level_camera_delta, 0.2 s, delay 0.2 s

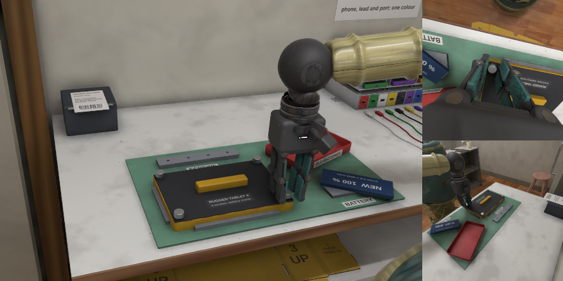R 161 462 694, 0 100 0, -97 0 -26, 24. Camera 513, 2 47 88, 100 -5 0

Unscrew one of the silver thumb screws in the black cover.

R500499500500597500500
